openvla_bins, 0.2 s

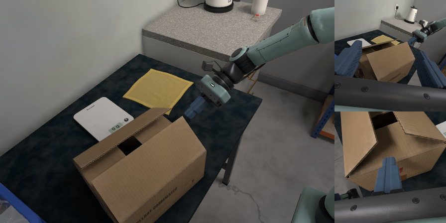R 69 7 722, -70 70 11, -51 -60 62, 0. L -123 199 304, 5 -67 74, 100 -3 -9, 94. Camera 732, -5 -69 -72

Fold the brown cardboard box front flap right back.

114 140 128 128 128 128 1 128 128 128 128 128 128 255
